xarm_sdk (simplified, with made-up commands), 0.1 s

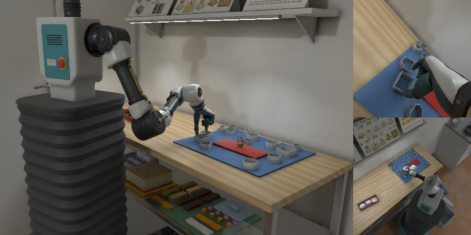R 423 -349 62, 1 -1 -100, 99 -11 1, 43, tips 15 7 124, 15 86 125, 6 43 74, -10 40 66, -22 39 59. Base. Camera -915 -1019 500, 83 50 -25, 52 -85 1
arm.set_servo_cartesian([422.9, -349.3, 62.2, 179.3, 0.2, 83.8])
arm.set_gripper_position(379)
arm.move_thumb(14.9, 7.1, 124.3)
arm.move_index(15.0, 86.3, 125.2)
arm.move_middle(6.3, 43.5, 74.0)
arm.move_ring(-10.2, 39.9, 65.7)
arm.move_little(-21.6, 39.0, 59.4)
base.move(0.0, 0.0, 0.0)

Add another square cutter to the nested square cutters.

arm.set_servo_cartesian([412.7, -348.9, 56.3, 179.8, -0.2, 82.2])
arm.set_gripper_position(382)
arm.move_thumb(14.9, 7.3, 124.2)
arm.move_index(15.0, 86.5, 125.2)
arm.move_middle(6.3, 43.5, 74.2)
arm.move_ring(-10.2, 39.8, 65.7)
arm.move_little(-21.3, 39.1, 59.4)
